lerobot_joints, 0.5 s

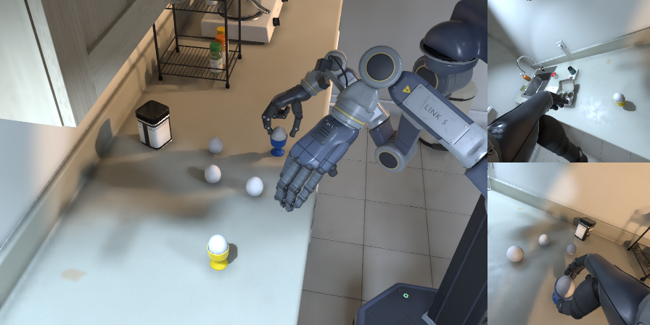R joints 90 17 -19 114 41 -96 -6, 312 -499 79, 29 22 -93, 75 -65 8, 47, tips 15 16 125, 23 77 126, 6 78 125, -10 40 66, -21 39 60. L joints -10 105 -69 55 56 -98 58, 565 -100 330, 0 0 -100, -100 0 0, 96, tips 15 12 123, 21 -106 124, 4 -106 125, -13 -107 122, -28 -104 102. Torso joints 630. Camera 1012 372 952, -41 -62 -67, -84 55 0
{"right_j1.pos": 90.5, "right_j2.pos": 17.3, "right_j3.pos": -18.6, "right_j4.pos": 114.3, "right_j5.pos": 41.0, "right_j6.pos": -95.9, "right_j7.pos": -6.5, "right_grip.pos": 49, "right_thumb_x.pos": 15.1, "right_thumb_y.pos": 15.7, "right_thumb_z.pos": 124.5, "right_index_x.pos": 23.4, "right_index_y.pos": 77.5, "right_index_z.pos": 125.6, "right_middle_x.pos": 5.9, "right_middle_y.pos": 78.2, "right_middle_z.pos": 125.2, "right_ring_x.pos": -10.0, "right_ring_y.pos": 40.1, "right_ring_z.pos": 66.2, "right_little_x.pos": -20.9, "right_little_y.pos": 38.9, "right_little_z.pos": 59.6, "left_j1.pos": -10.4, "left_j2.pos": 104.9, "left_j3.pos": -69.1, "left_j4.pos": 55.5, "left_j5.pos": 56.5, "left_j6.pos": -98.5, "left_j7.pos": 58.4, "left_grip.pos": 100, "left_thumb_x.pos": 15.1, "left_thumb_y.pos": 12.0, "left_thumb_z.pos": 123.1, "left_index_x.pos": 21.1, "left_index_y.pos": -105.7, "left_index_z.pos": 124.2, "left_middle_x.pos": 4.0, "left_middle_y.pos": -106.2, "left_middle_z.pos": 125.3, "left_ring_x.pos": -12.5, "left_ring_y.pos": -106.9, "left_ring_z.pos": 121.5, "left_little_x.pos": -28.1, "left_little_y.pos": -104.4, "left_little_z.pos": 102.2, "t1.pos": 629.6}

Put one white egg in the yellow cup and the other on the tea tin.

{"right_j1.pos": 90.0, "right_j2.pos": 18.1, "right_j3.pos": -18.8, "right_j4.pos": 113.5, "right_j5.pos": 40.9, "right_j6.pos": -95.4, "right_j7.pos": -6.1, "right_grip.pos": 47, "right_thumb_x.pos": 15.1, "right_thumb_y.pos": 18.3, "right_thumb_z.pos": 124.5, "right_index_x.pos": 23.3, "right_index_y.pos": 74.9, "right_index_z.pos": 125.6, "right_middle_x.pos": 5.9, "right_middle_y.pos": 75.5, "right_middle_z.pos": 125.2, "right_ring_x.pos": -10.1, "right_ring_y.pos": 40.1, "right_ring_z.pos": 66.7, "right_little_x.pos": -20.5, "right_little_y.pos": 38.9, "right_little_z.pos": 59.5, "left_j1.pos": -10.4, "left_j2.pos": 104.9, "left_j3.pos": -69.2, "left_j4.pos": 55.4, "left_j5.pos": 56.5, "left_j6.pos": -98.5, "left_j7.pos": 58.4, "left_grip.pos": 100, "left_thumb_x.pos": 15.1, "left_thumb_y.pos": 12.0, "left_thumb_z.pos": 123.1, "left_index_x.pos": 21.1, "left_index_y.pos": -105.7, "left_index_z.pos": 124.2, "left_middle_x.pos": 4.0, "left_middle_y.pos": -106.2, "left_middle_z.pos": 125.3, "left_ring_x.pos": -12.5, "left_ring_y.pos": -106.9, "left_ring_z.pos": 121.5, "left_little_x.pos": -28.1, "left_little_y.pos": -104.4, "left_little_z.pos": 102.2, "t1.pos": 629.6}
